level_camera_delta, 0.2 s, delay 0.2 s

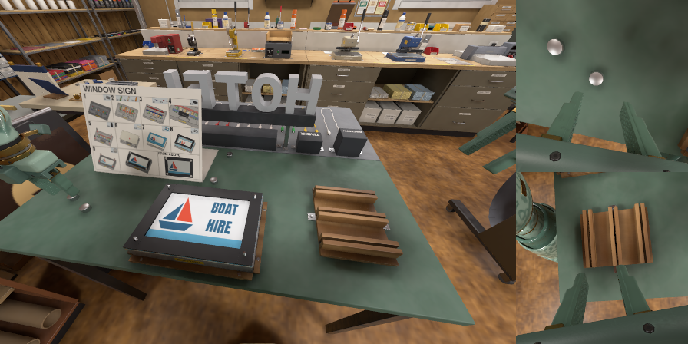R 365 175 218, -44 90 1, 0 -1 100, 35. L -514 349 292, 1 100 2, 100 0 -9, 46. Base. Head 0 44. Camera 450, 0 69 72, 100 0 0

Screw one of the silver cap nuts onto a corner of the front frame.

R500500500 L494544498497504503500 B500500500
